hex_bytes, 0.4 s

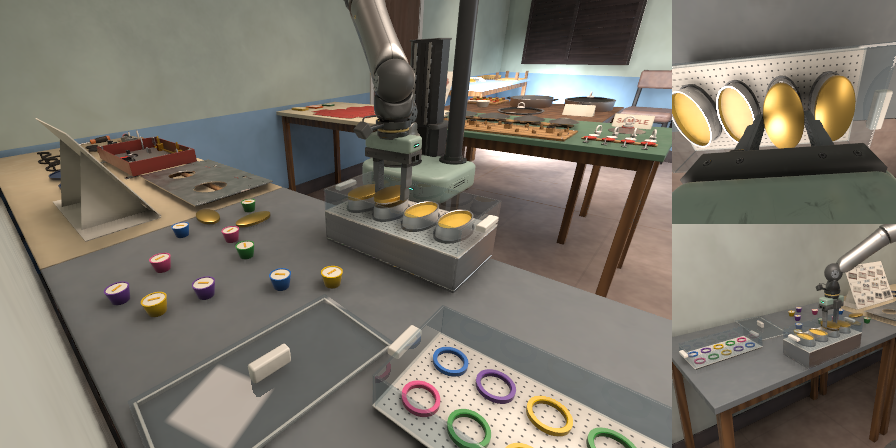R 110 275 730, 0 100 0, -72 1 69, 56. Base. Camera 405, -2 43 90, 100 4 0

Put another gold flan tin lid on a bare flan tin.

7FC80388A7F97F5801865800800800
